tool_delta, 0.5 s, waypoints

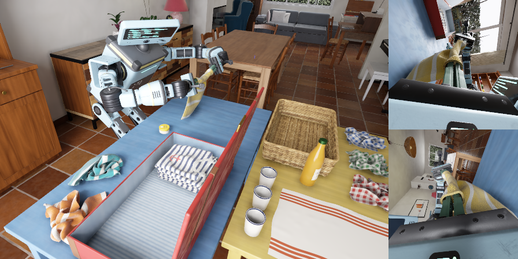R 35 491 1249, 41 17 89, 32 89 -32, 5. L 120 492 1427, -44 17 -88, -45 -89 5, 4. Base. Camera 740, 2 54 84, 100 -4 0

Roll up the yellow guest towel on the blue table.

R500500500500500500495 L500500500500500500496 B500500500
